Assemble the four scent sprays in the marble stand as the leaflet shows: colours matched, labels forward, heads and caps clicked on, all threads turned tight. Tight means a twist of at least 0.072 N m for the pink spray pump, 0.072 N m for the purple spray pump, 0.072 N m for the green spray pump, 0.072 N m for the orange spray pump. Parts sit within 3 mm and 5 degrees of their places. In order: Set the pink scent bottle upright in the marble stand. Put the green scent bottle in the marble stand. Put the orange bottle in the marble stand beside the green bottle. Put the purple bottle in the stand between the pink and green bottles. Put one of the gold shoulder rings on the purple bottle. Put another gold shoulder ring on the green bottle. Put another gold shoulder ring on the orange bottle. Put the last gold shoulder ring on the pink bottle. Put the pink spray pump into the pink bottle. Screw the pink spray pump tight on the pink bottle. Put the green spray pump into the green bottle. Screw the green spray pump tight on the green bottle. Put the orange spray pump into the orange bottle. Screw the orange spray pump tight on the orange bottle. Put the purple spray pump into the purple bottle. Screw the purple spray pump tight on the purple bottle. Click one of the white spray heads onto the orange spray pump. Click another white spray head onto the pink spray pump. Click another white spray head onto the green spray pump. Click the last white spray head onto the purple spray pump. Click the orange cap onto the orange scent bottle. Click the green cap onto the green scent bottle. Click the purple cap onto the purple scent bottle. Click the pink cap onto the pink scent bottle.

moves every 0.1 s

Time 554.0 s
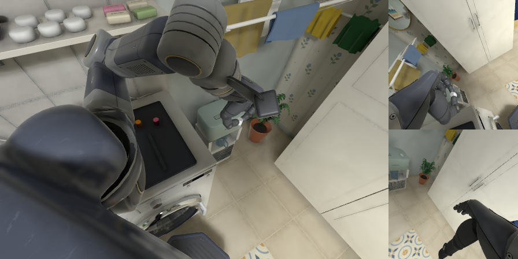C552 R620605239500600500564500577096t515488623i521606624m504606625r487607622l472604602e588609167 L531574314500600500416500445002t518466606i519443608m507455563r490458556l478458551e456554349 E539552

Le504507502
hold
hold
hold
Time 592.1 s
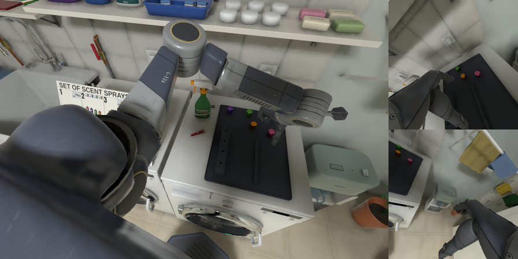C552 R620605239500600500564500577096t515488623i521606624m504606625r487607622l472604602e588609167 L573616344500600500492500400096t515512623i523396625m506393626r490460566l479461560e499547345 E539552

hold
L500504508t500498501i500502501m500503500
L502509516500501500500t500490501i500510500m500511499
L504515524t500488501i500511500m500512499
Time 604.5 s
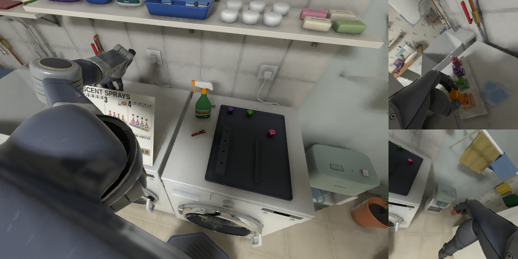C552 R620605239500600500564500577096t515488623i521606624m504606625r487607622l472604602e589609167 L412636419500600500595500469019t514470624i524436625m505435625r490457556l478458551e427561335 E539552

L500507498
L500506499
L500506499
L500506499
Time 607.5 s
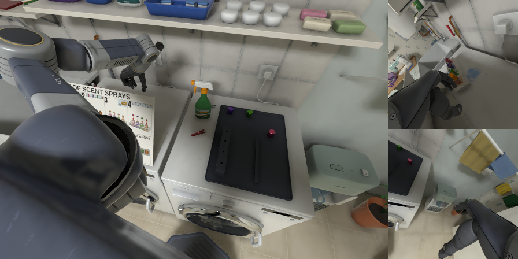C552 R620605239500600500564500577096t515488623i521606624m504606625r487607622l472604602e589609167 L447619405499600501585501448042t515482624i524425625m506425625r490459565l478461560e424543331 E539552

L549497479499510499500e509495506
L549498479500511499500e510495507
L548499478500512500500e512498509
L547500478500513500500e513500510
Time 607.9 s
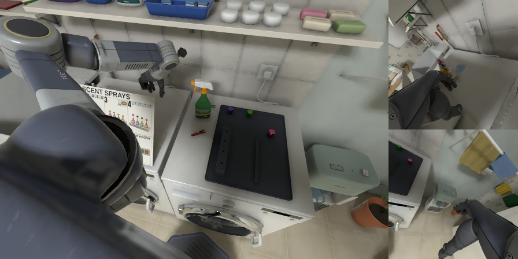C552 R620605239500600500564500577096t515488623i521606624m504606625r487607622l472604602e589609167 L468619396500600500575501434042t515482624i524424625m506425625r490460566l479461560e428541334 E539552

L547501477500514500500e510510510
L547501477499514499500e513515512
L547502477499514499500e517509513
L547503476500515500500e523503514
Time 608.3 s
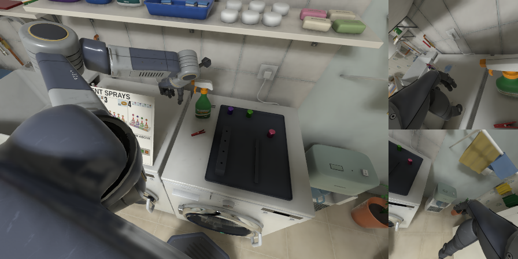C552 R620605239500600500564500577096t515488623i521606624m504606625r487607622l472604602e589609167 L489619386500600500560500420042t515482624i524424625m506425625r490460566l479461560e434545339 E539552

L547504475500515500500e525503514
L547503475500515500500e527504514
L546503476500516500500e528505513
L545504476500516499500e529504511
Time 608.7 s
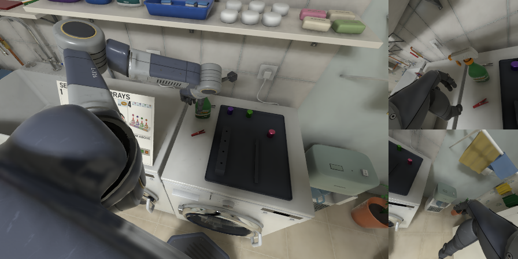C552 R620605239500600500564500577096t515488623i521606624m504606625r487607622l472604602e588609167 L510621375499600500539501408042t515482624i524424625m506425625r490460566l479461560e446546345 E539552

L540505478500514499500
L534503482500512500500
L526502486500509500500
L518502489499507499500
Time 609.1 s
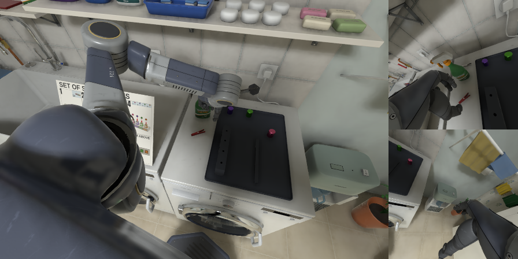C552 R620604239500600500564500577096t515488623i521606624m504606625r487607622l472604602e589609167 L525622367499600501522501402042t515482624i524424625m506425625r490460566l479461560e456548348 E539552

L508501494
L502500498
hold
hold
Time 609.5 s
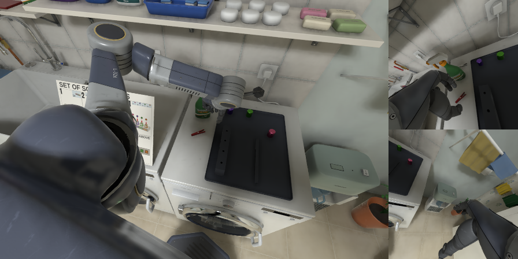C552 R620604239500600500564500577096t515488623i521606624m504606625r487607622l472604602e589609167 L528623366500600500518500402042t515482624i524424625m506425625r490460566l479461560e458549349 E539552

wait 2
L498500500
L497500500
L498500500e501496500
Le503496500
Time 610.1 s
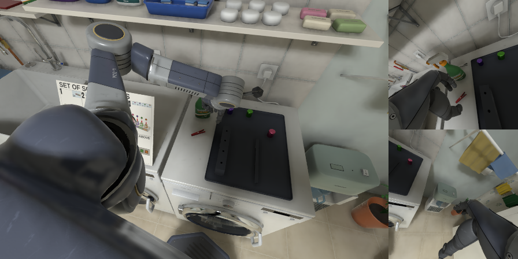C552 R620605239500600500564500577096t515488623i521606624m504606625r487607622l472604602e589609167 L527623366500600500519499402042t515482624i524424625m506425625r490460566l479461560e457548349 E539552

hold
hold
R499502499 L499501499
R499509499e500509500 L499508499e501510500
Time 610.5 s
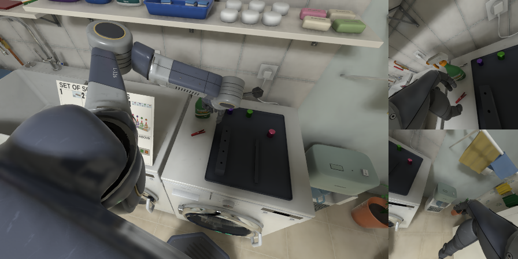C552 R620605238500600500564500577096t515488623i521606624m504606625r487607622l472604602e588609167 L527623366500600500519500402042t515482624i524424625m506425625r490460566l479461560e458548349 E539552

R499517499e502517500 L499517499e501519500
R499522500e502522501 L499522500e501524500
R500522500e500522501 L499522500e501523500
R499519499e501520500 L499519499e501521500
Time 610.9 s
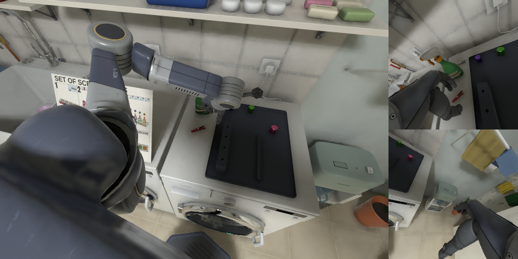C552 R620605239500600500564500577096t515488623i521606624m504606625r487607622l472604602e588610167 L527624366500600500519500402042t515482624i524424625m506425625r490460566l479461560e458549349 E539552

R499512499e503513500 L499513499e501514500
Le501506500
R499500499
hold
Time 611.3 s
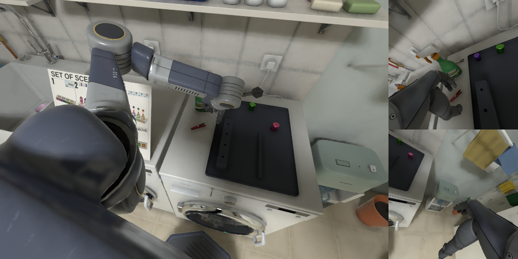C552 R620605239500600500564500577096t515488623i521606624m504606625r487607622l472604602e589609167 L527623366500600500519500402042t515482624i524424625m506425625r490460566l479461560e458548349 E539552

hold
hold
L507499504501503500500
L515498509501505500500
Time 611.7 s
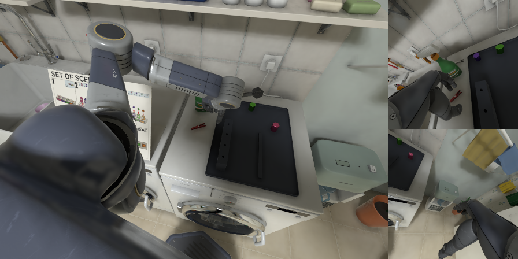C552 R620605239500600500564500577096t515488623i521606624m504606625r487607622l472604602e588609167 L528623367500600500517500401042t515482624i524424625m506425625r490460566l479461560e458549349 E539552

L522497514500508500500
L528497518500510500500e517499502
L533497522500512500500
L537497526500514500500
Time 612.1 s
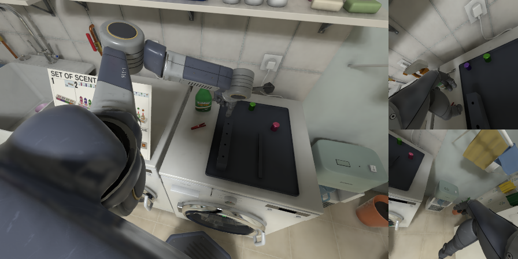C552 R620604239500600500564500577096t515488623i521606624m504606625r487607622l472604602e589609167 L541622375500600500502500400042t515482624i524424625m506425625r490460566l479461560e465549350 E539552

L539498527500515500500e522506502
L539499527501515499500e524506501
L538501528501515499500e526511501
L537504529500514499500e528515500
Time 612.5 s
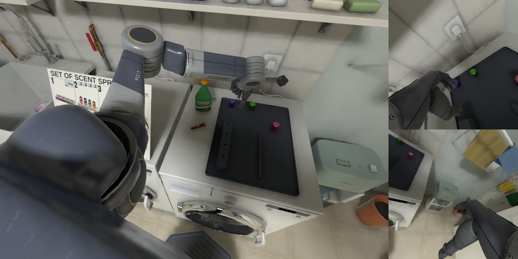C552 R620605238500600500564500577096t515488623i521606624m504606625r487607622l472604602e588609167 L558622387499600500480500402042t515482624i524424625m506425625r490460566l479461560e476552350 E539552

L536508529500514499500e531516498
L534512529501514499500e530520495
L531516527501513499500e533523494
L525521523501511499500e532523492
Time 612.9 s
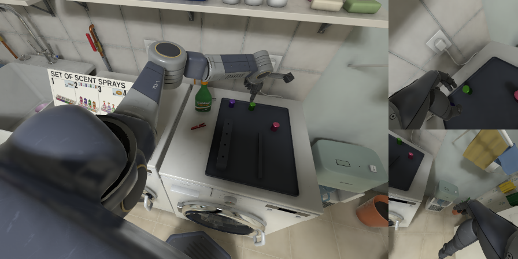C552 R620605238500600500564500577096t515488623i521606624m504606625r487607622l472604602e589609167 L573627399499600499460499408042t515482624i524424625m506425625r490460566l479461560e490560348 E539552

L516522516501508499500
L509521509501504499500
L503516503
L501510500
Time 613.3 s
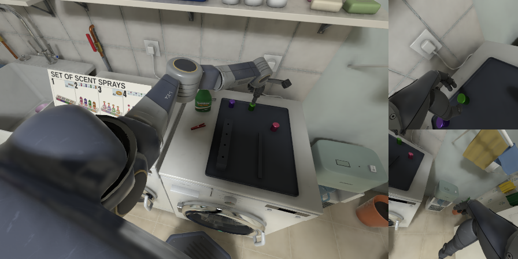C552 R620605238500600500564500577096t515488623i521606624m504606625r487607622l472604602e588609167 L579636404500600500453500412042t515482624i524424625m506425625r490460566l479461560e497568345 E539552

L499504500
L499501499500501500500
hold
hold
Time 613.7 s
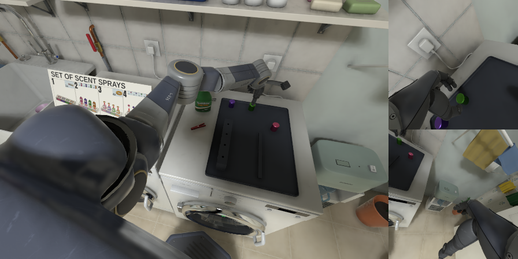C552 R620605238500600500564500577096t515488623i521606624m504606625r487607622l472604602e588609167 L579638405500600500453500412042t515482624i524424625m506425625r490460566l479461560e498569345 E539552

hold
L498503500
L498508500
L498513500
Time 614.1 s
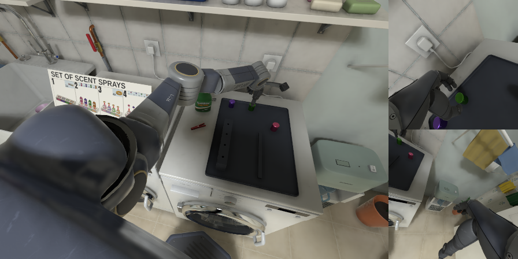C552 R620605238500600500564500577096t515488623i521606624m504606625r487607622l472604602e588609167 L579640405500600500453500412042t515482624i524424625m506425625r490460566l479461560e498570345 E539552

L498515500
L498514500
L499512499
L499507499
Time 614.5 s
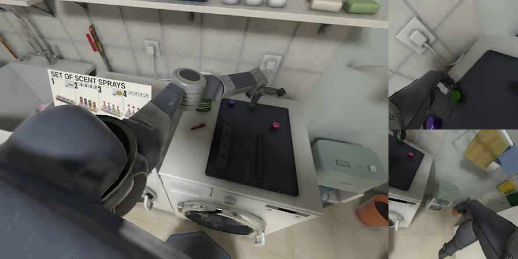C552 R620605238500600500564500577096t515488623i521606624m504606625r487607622l472604602e588609167 L579646405500600500453500412042t515482624i524424625m506425625r490460566l479461560e500574343 E539552

L499504499
hold
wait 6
Lt500495500i500504500m500505500
hold
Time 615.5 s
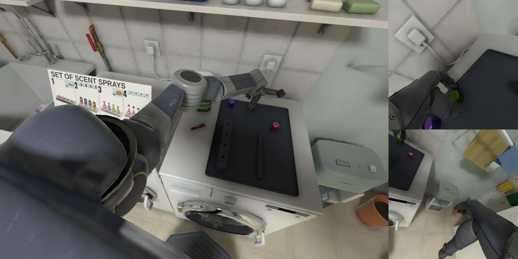C552 R620605238500600500564500577096t515488623i521606624m504606625r487607622l472604602e588609167 L579647405500600500453500412040t515481624i524425625m506426625r490460566l479461560e500574343 E539552

Li500504500m500505500
Lt500496500i500504500m500505500
Li500504500m500505500
Lt500496500i500504500m500505500
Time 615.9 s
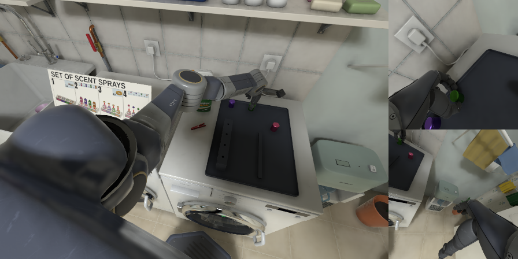C552 R620605238500600500564500577096t515488623i521606624m504606625r487607622l472604602e588609167 L579647405500600500453500412029t515475624i524431625m506433626r490460566l479461560e500574343 E539552

Lt500496500i500504500m500505500
Lt500499500i500504500m500501499
Lt499501500i500504500m500500499
Li500504501
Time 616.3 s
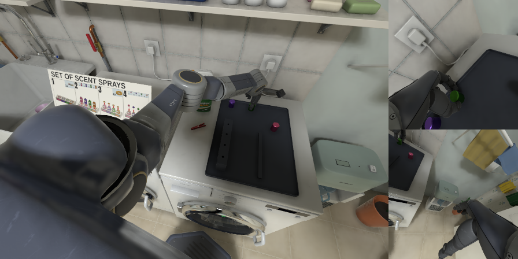C552 R620605238500600500564500577096t515488623i521606624m504606625r487607622l472604602e588609167 L579647405500600500453500412025t515475625i524435625m506435625r490460566l479461560e500574343 E539552

Lt500493499i499501500m500503499
Lt502478494i498507498m500509497r500500498l500499498
L498499499t503472490i498510495m500512495r500500497l501500497
Lt503475491i499512495m500512495l501499497
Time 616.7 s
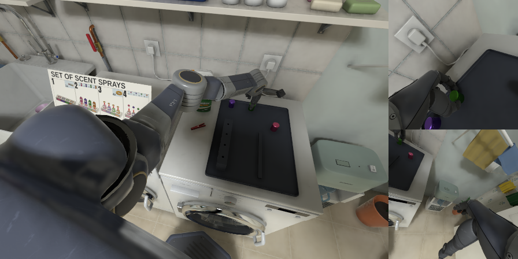C552 R620605238500600500564500577096t515488623i521606624m504606625r487607622l472604602e588609167 L579647405500600500453500412021t515471624i523435625m506435625r490460564l479461558e500574343 E539552

Lt502475491i498514495m499514494r500500497l501499497
Lm499515494r500500497
L499497499t503474491l500500498
L499493499t503473490i498514495r500500497l500500498
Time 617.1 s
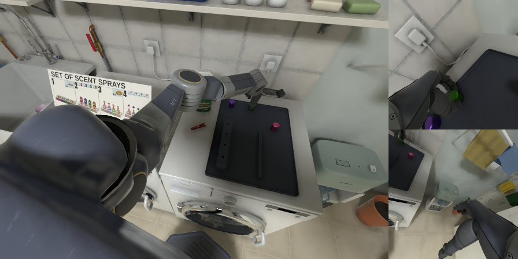C552 R620605238500600500564500577096t515488623i521606624m504606625r487607622l472604602e588609167 L579647405500600500453500412020t515471624i523436625m506436625r490460561l479460555e500574343 E539552

L498485498t503472489i498515495l500500498
L496477497t503471489m500515494r500499497l500499498e491485506
L490469494500499500500l500499498e484479510
L483463489500498500500t503470488i498516495m500516493r500499498e472475511
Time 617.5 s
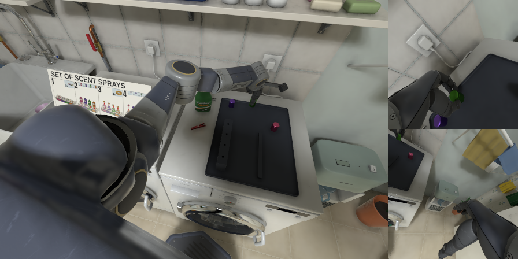C552 R620605238500600500564500577096t515488623i521606624m504606625r487607622l472604602e588609166 L577637404500600500453500412020t515471624i524436625m506436625r490459558l479459552e495568346 E539552

L476461485500498500500t503468487m499517493l500499498e466474511
L470461482499498500500t504466485i497517494m499518492r499499499e461473509
L466463479499497500500e460472505
L464464477499497500500r499498499e460474502
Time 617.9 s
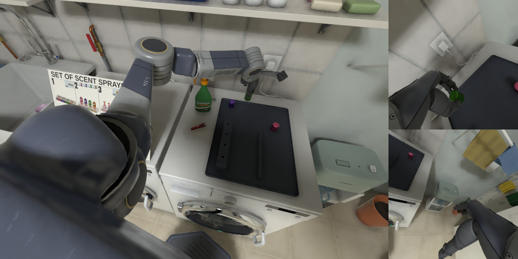C552 R620605238500600500564500577096t515488623i521606624m504606625r487607622l472604602e588610167 L565621397500600501457501410019t515471624i523436625m505437625r490458556l478458551e478555350 E539552

L462467476499497500500e459475498
L461469476499497500500e460476495
L459471476499497500500e460479492
L457472477499496500500e459492491
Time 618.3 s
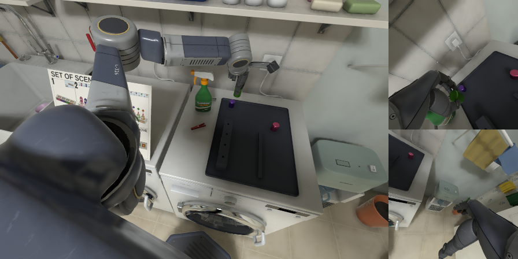C552 R620605238500600500564500577096t515488623i521606624m504606625r487607622l472604602e588609167 L548607387501600501461501408019t516471624i523436625m505437625r490457556l478458550e460545348 E539552

L455474481499495501500e457504490
L453476486499494501500e458507488
L451479491499493500500
L449482495500492500500
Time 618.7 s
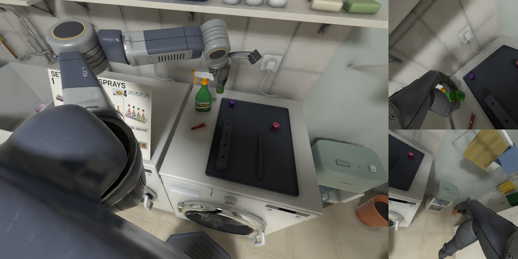C552 R620605238500600500564500577096t515488623i521606624m504606625r487607622l472604602e589609167 L528597381500600500469500405019t516471624i523436625m505437625r489457556l478458550e441545343 E539552

L447486500500492500500t503467486i498518493
L447489506499491500500e466495476
L448493511499490500500e470496476
L449496516500489500500e473499477
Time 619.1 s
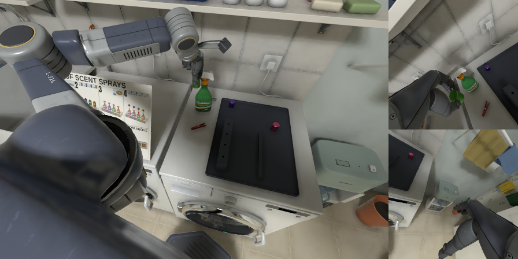C552 R620605239500600500564500577096t515488623i521606624m504606625r487607622l472604602e589609167 L505592383500600500483500402019t515471624i524436625m505437625r489457556l478458550e425544332 E539552

L450499519500489500500e478503480
L451501522500489501500e482504483
L451503524500489501500e486505486
L452504525500488500500e488506488
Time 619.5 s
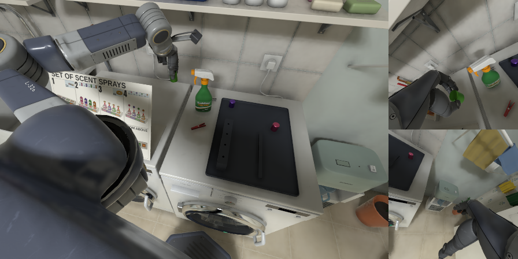C552 R620605239500600500564500577096t515488623i521606624m504606625r487607622l472604602e589609167 L484593393500600500499500400019t515471624i524437625m505437625r489457556l478458550e416545324 E539552

L452505525500488500500e492504491
L452505524500489500500e493504492
L452505523500489500500e494507494
L452506522501488501500e495507495
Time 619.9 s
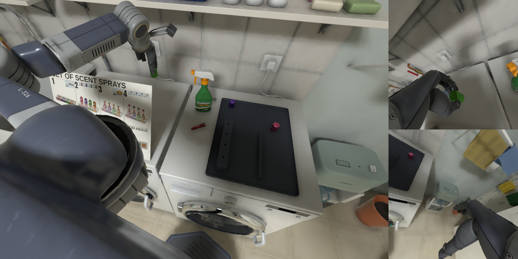C552 R620605239500600500564500577096t515488623i521606624m504606625r487607622l472604602e589609167 L463596405501600499517499401019t515471624i524437625m505437625r489457556l478458550e413548321 E539552

L452507522501488501500e498505498
L451507520500488500500e499506500
L451507519500488500500e499507500
L450508517501488500500e500505501
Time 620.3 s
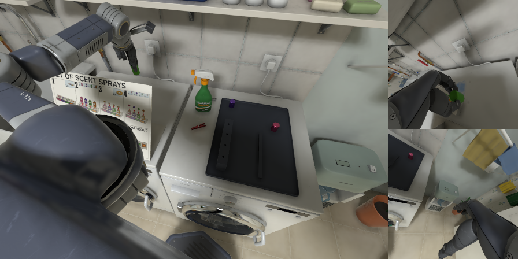C552 R620605239500600500564500577096t515488623i521606624m504606625r487607622l472604602e589609167 L441599414501600499535499406019t515471624i524437625m505437625r489457556l478458550e412551320 E539552

L450509515501488501500
L449509513501487501500
L450510512501487500500
L450512511500488500500e506507509
